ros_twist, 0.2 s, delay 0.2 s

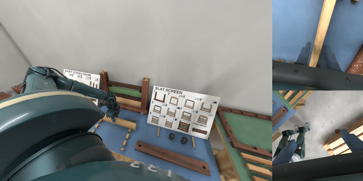R 349 -443 545, 0 0 -100, 0 -100 0, 110. L 294 445 69, 0 0 -100, 91 41 0, 34. Base. Head 42 38. Camera 94 58 649, 59 53 -61, 67 -75 0

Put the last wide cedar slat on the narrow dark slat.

right_twist: {linear: {x: 0.000, y: 0.000, z: 0.000}, angular: {x: 0.00, y: 0.00, z: 0.00}}
right_gripper: {position: 0.110}
left_twist: {linear: {x: -0.002, y: -0.001, z: -0.019}, angular: {x: 0.00, y: 0.00, z: 0.00}}
left_gripper: {position: 0.034}
cmd_vel: {linear: {x: 0.000, y: 0.000}, angular: {z: 0.00}}
head: {pan: 0.00, tilt: 0.00}
